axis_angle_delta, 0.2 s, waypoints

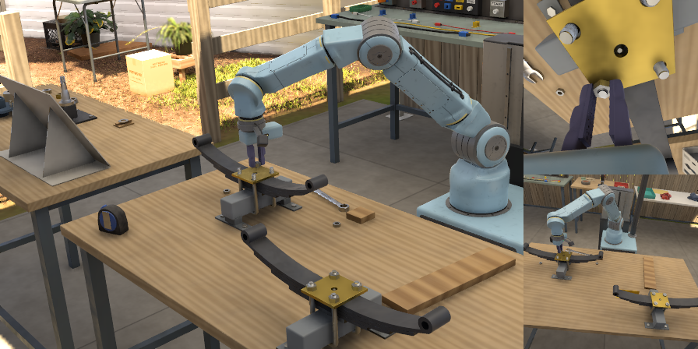R 529 -337 127, 0 0 -100, 98 -17 0, 16. Camera 1645 1115 824, -57 -73 -37, -77 64 -7

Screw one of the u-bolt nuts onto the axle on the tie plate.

position: -0.2 -0.3 -0.1; rotation: 0.00 0.00 -1.00 27.4; gripper: 0.6
